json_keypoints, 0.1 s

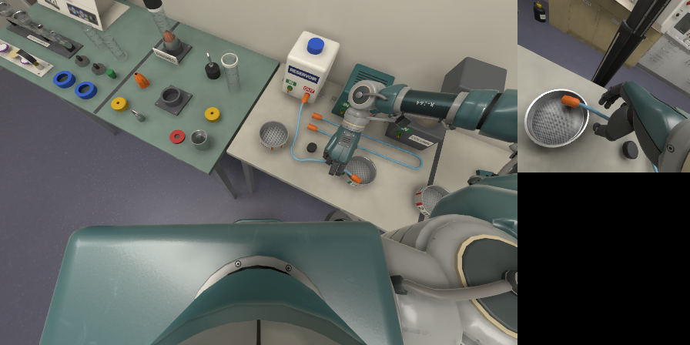R 318 -271 51, -12 -13 -98, -84 54 3, 38, tips 15 20 124, 24 74 126, 7 73 125, -10 40 66, -21 39 59. Base. Camera 105 -6 639, 31 0 -95, -2 -100 0
{"arm": {"points": [332.8, -255.4, 169.1, 343.1, -286.8, 50.1, 293.9, -255.5, 51.9], "thumb": [14.9, 20.2, 124.3], "index": [24.0, 73.7, 125.5], "middle": [6.5, 73.3, 125.2], "ring": [-9.7, 40.0, 65.8], "little": [-21.5, 39.2, 59.4]}, "base": [0.0, 0.0, 0.000]}

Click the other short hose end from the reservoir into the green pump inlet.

{"arm": {"points": [332.9, -255.2, 166.3, 343.7, -286.6, 47.3, 294.1, -255.2, 49.0], "thumb": [15.0, 20.3, 124.3], "index": [23.6, 74.1, 125.3], "middle": [5.8, 73.0, 125.2], "ring": [-9.7, 39.9, 65.8], "little": [-21.5, 39.3, 59.6]}}
